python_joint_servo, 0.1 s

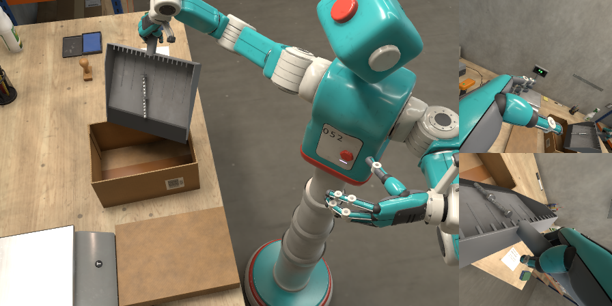R joints -53 59 101 96 45 -111 -2, 59 -523 1259, -41 -3 -91, 56 -80 -22, 7, tips 11 20 83, 17 49 86, 4 25 69, -5 20 58, -13 24 59. L joints 87 33 -19 87 102 -79 76, 334 64 1508, -27 -95 -16, -96 27 4, 63, tips 10 8 81, 14 -69 82, 3 -70 83, -8 -70 80, -19 -69 68. Torso joints 576. Camera 649 78 1958, -48 -30 -82, -55 83 1
right.servo_j([-0.921, 1.028, 1.756, 1.678, 0.785, -1.942, -0.041])
right.gripper.move(0.007)
right.move_thumb(0.011, 0.020, 0.083)
right.move_index(0.017, 0.049, 0.086)
right.move_middle(0.004, 0.025, 0.069)
right.move_ring(-0.005, 0.020, 0.058)
right.move_little(-0.013, 0.024, 0.059)
left.servo_j([1.516, 0.573, -0.336, 1.522, 1.773, -1.376, 1.323])
left.gripper.move(0.063)
left.move_thumb(0.010, 0.008, 0.081)
left.move_index(0.014, -0.069, 0.082)
left.move_middle(0.003, -0.070, 0.083)
left.move_ring(-0.008, -0.070, 0.080)
left.move_little(-0.019, -0.069, 0.068)
torso.move(0.576)

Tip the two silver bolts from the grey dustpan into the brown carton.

right.servo_j([-0.917, 1.054, 1.757, 1.616, 0.774, -1.917, -0.066])
right.gripper.move(0.000)
right.move_thumb(0.009, 0.027, 0.082)
right.move_index(0.016, 0.043, 0.084)
right.move_middle(0.004, 0.023, 0.068)
right.move_ring(-0.004, 0.019, 0.050)
right.move_little(-0.012, 0.024, 0.060)
left.servo_j([1.515, 0.576, -0.333, 1.524, 1.775, -1.377, 1.323])
